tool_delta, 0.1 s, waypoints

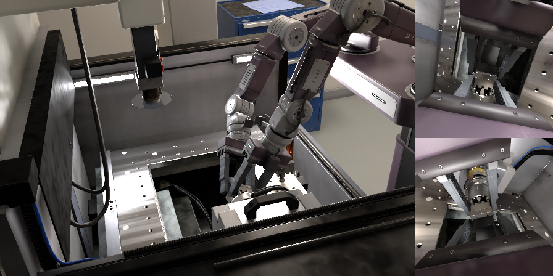R 38 721 897, -9 54 -84, -85 -49 -22, 68. L 56 701 872, -48 87 -9, 84 49 22, 53. Camera 1728, -3 52 85, 100 6 0

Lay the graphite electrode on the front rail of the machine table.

R500499500501500501460 L500500500500501500490
